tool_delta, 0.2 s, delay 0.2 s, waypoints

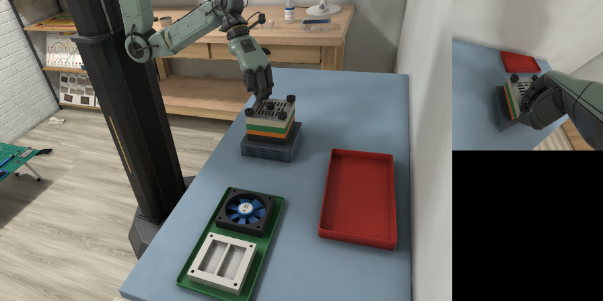R 42 472 904, 0 100 0, 37 0 -93, 20, tips 20 36 149, 31 75 150, 9 75 150, -13 48 80. Camera 623, -7 60 80, 99 12 0

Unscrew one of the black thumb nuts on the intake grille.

R499500500500499481481t502517494i498493497m499492496r500500496
